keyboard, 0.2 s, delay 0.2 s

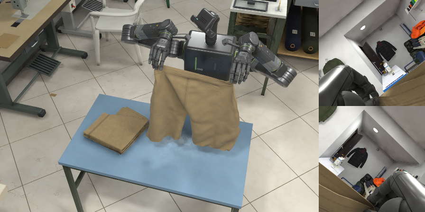R -6 992 1274, -22 74 -64, -14 -67 -73, 0, tips 16 39 124, 22 52 126, 3 47 125, -12 47 122, -28 87 110. L 314 993 1180, -23 75 -63, 27 67 70, 0, tips 18 -49 121, 21 -62 126, 4 -53 124, -12 -51 122, -28 -53 109. Base. Camera 1565, -1 70 72, 100 1 0

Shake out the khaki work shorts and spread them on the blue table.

-
